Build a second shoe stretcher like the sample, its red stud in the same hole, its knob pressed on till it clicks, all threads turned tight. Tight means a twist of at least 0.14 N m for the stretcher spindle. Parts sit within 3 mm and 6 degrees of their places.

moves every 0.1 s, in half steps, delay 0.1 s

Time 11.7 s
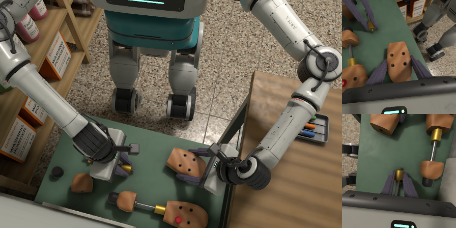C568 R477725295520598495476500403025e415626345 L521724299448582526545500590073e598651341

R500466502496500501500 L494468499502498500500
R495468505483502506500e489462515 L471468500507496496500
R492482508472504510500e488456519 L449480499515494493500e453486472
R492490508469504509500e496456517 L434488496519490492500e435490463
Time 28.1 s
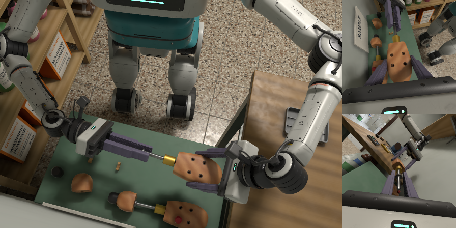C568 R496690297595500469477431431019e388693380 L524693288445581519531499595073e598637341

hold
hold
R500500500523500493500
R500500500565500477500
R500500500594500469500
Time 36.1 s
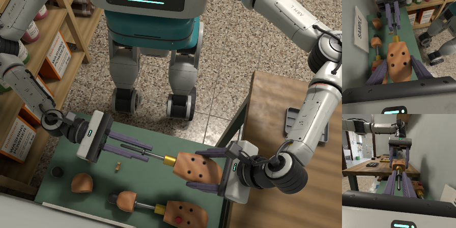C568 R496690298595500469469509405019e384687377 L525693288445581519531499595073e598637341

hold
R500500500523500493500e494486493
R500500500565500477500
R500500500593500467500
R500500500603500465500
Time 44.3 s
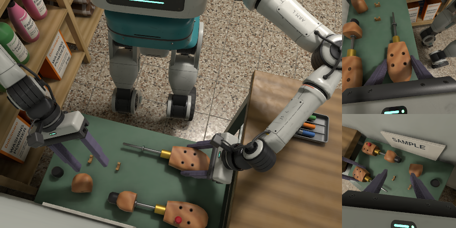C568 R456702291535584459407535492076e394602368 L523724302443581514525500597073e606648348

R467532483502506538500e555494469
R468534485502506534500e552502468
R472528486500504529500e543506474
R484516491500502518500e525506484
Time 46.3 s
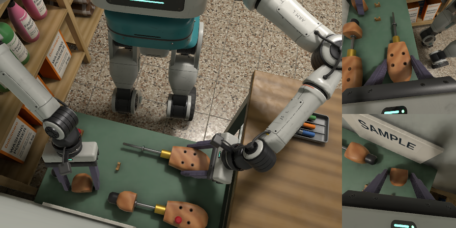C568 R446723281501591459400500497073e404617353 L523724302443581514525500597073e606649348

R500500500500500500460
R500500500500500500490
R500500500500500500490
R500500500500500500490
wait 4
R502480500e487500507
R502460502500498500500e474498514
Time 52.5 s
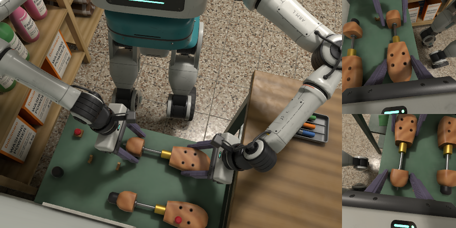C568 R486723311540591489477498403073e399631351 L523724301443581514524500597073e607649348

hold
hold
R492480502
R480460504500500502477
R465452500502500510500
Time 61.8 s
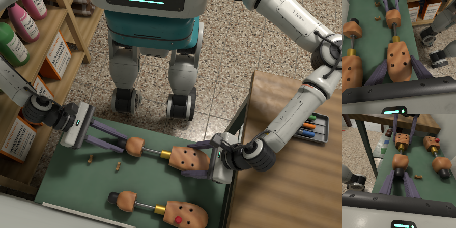C568 R474723313579558480475500403031e370660377 L523724301444582514524500597073e606648348

R531500493 L471502508
R536500494 L465502510
hold
hold
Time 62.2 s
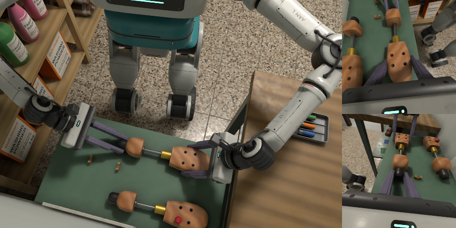C568 R474723313579558480475499403031e371660376 L523724301445583513523500597073e606648348

R528500498 L469502509
R522500499 L477502507
R516500500 L483502506
R509500502 L489502505
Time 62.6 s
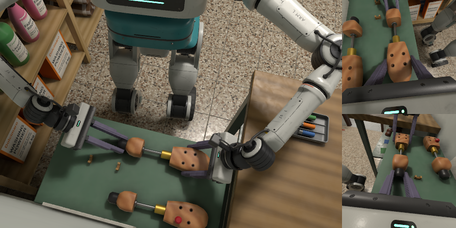C568 R474723313579558480476499403031e371660377 L523724301445583513523500597073e606648348

R503500503 L495502503
R497500503 L500502502
L502502502
R496500501
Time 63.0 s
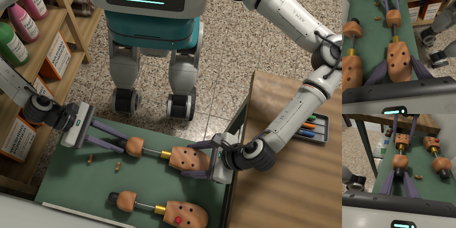C568 R474723313579557480475499403031e370660377 L523724301443581514524500597073e607649348

hold
hold
R498500500 L502502500
R500500500502500500515 L500502500500502498521
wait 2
L500502500500500500500
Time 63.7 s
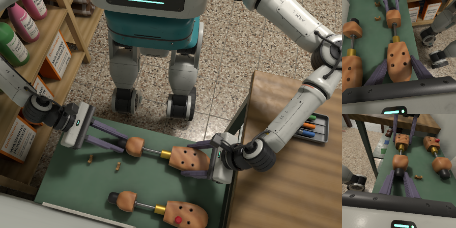C568 R474723313579557480475500403031e370660377 L523724301444581514524500597073e606649348

hold
hold
hold
hold
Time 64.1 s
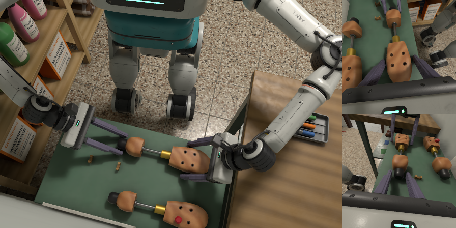C568 R474723313580557480475500403046e370660377 L523725302444581514524500597094e606649348

hold
R493482504 L508484498
R483464506498498502494 L518466496
R471460508498490511500e489462507 L527452492
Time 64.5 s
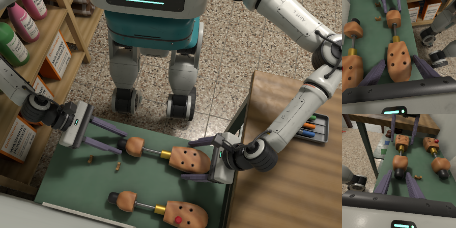C568 R473721314579557480476500403046e370660378 L524722301444581514524500597094e607648348

R462466515500482520500 L532448489
R460476515499478525500 L537448482
R460486515500478527500 L541450474
R458490513498478529500 L544450468
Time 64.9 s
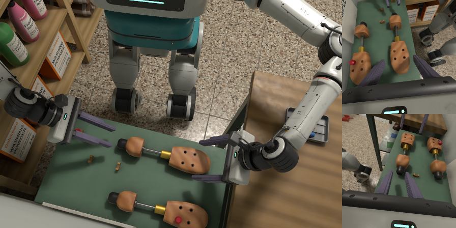C568 R465714317572569489489496401040e368651379 L532711298444581514524500597094e610645351

R458488515498476529500 L548448465e495480495
R458490515500476529500 L551450462e492480493
R458494513500478529500 L551450462e490480492
R458496513498478527500 L551450462
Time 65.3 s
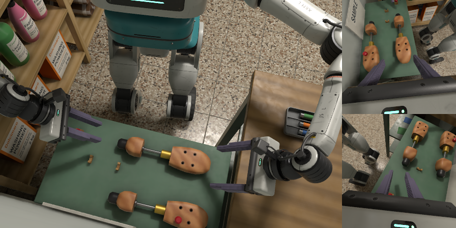C568 R455712320556583500507495400040e369645377 L542700290443581514524500597094e609641350

R458496513498476527500 L549452464
R458498513500476529500 L540460469
R457498511500478529500 L530470477
R461498511499480525500 L516484488
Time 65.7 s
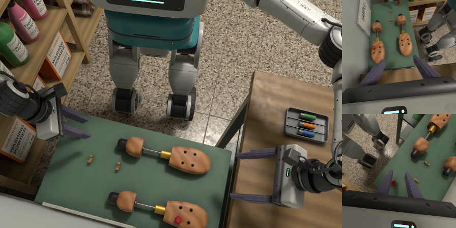C568 R446711323537593507526497403040e371640374 L552690283443581514524500597094e606637347

R467498509498482521500
R481500506499490513500 L500500500
R494500501
hold
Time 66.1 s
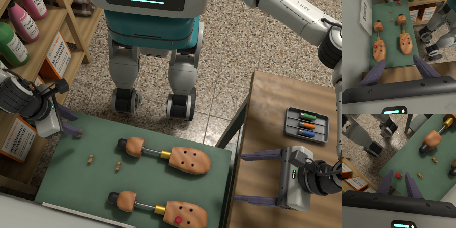C568 R440711324524597509536499407040e372637372 L554688282444581514524500597094e605637347

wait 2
R500500500
R500508500
R498520500
R496532499e502504498
R495540497
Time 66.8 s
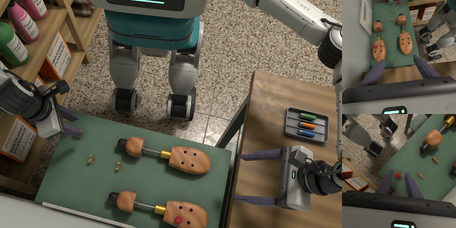C568 R440713324525597509536500407040e372638372 L554688282444581514524500597094e605637347

R497538497
R496532499500500502500
R498522500
R498510500500500500500
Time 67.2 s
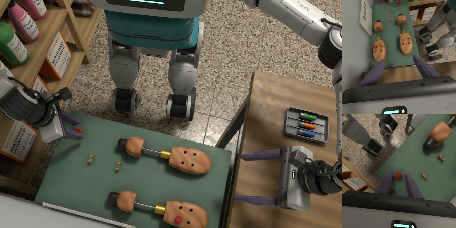C568 R439721324524597509536500407040e373640371 L554688282444581514524500597094e605637347

hold
hold
R500500500500500500460
hold
hold
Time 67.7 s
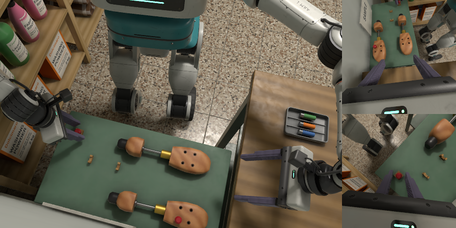C568 R439722324524597509536500407040e373640371 L554688282444581514524500597094e605637347

hold
hold
hold
hold
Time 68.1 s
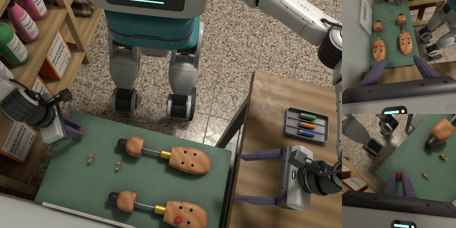C568 R439722324524597509536500407018e373640371 L554688282444581514524500597094e605637347

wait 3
R502478500
R502456500
R505442497 L500500500
R519442494500502500500
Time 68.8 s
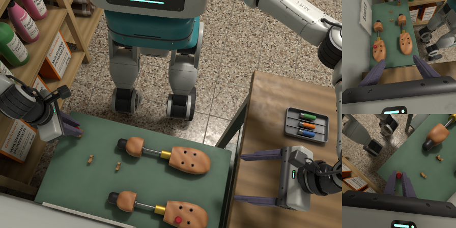C568 R439716324524597509536500407018e372639372 L554688282444581514524500597094e605637347

R549460483500504500500
R578484474500506500500
R595498469500510500500e558490440
R601500467500510500500e567488440
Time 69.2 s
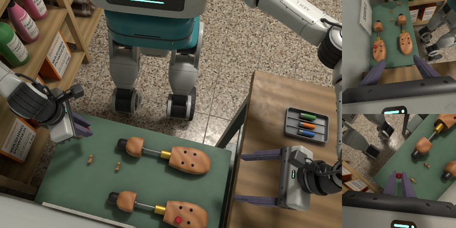C568 R452709320524597509532500405018e378635365 L554689282444581514524500597094e605637347

R601498467500510498500e571492443
R601498467500510498500e575494449
R601498467498510498500
R603498467498510500500
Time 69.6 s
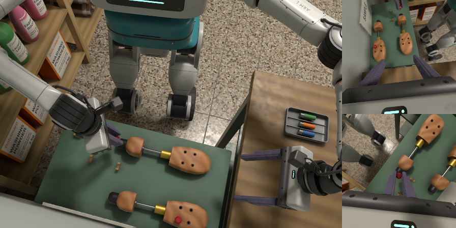C568 R474708313525597507525501403018e395633352 L553688282444581514524500597094e605637347

R603498467498510500500
R601500467498510498500
R599500466498510498500
R601498465500510498500
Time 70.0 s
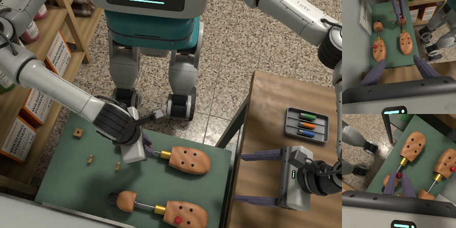C568 R497708306525597505517501402018e415634344 L554688282444581514524500597094e605637347

R599498468500510498500
R592500469498510498500
R564506476498514500500
R533512484498518500500
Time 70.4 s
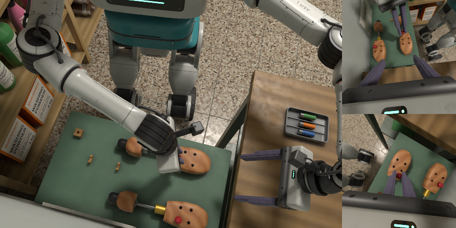C568 R518708299526597504510501400018e438637341 L554689282444581514524500597094e605637347

R510510492498514498500
R502504498
hold
hold
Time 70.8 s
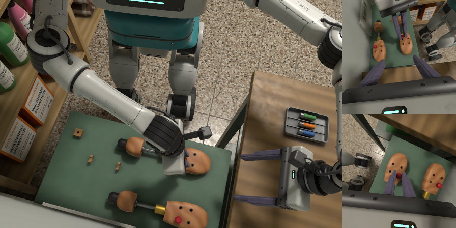C568 R521710298526597500502500400018e442637341 L553688282444581514524500597094e605637347

R498510500
R498518500
R498520500
R498516500
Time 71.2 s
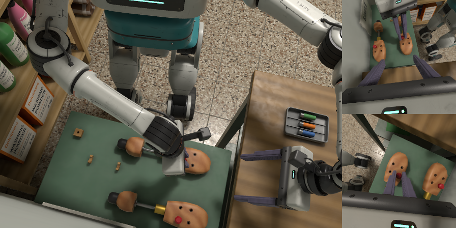C568 R520712298526597501502500400018e442639341 L554688282444581514524500597094e605637347

R500514500
R500512500
hold
R500502500
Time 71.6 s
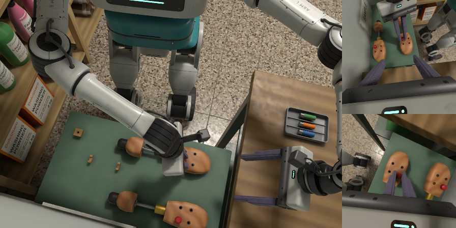C568 R520715298526597501502500400018e442640341 L554689282444581514524500597094e605637347

hold
hold
R500500500500500500520
hold
hold
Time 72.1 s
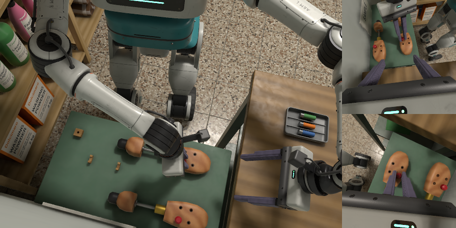C568 R520715298526597501502500400018e442640341 L554688282444581514524500597094e605637347

hold
hold
hold
R496490501
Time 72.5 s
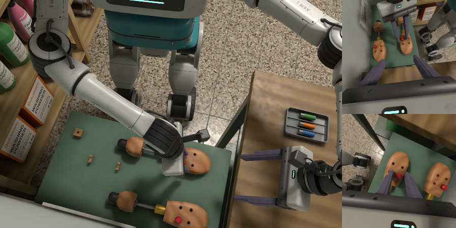C568 R520715298526597501502500400038e442640341 L554688282444581514524500597094e605637347

R490472502
R482458504
R473450506
R457442511e454456504
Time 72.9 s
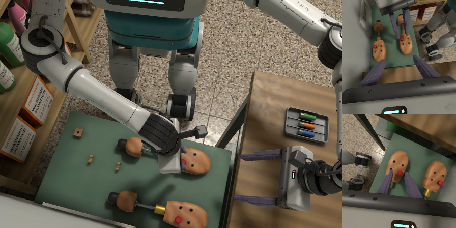C568 R517709299526597500502500400038e439637341 L554688282444581514524500597094e605637347

R442434517
R442440515
R454452512
R471470508
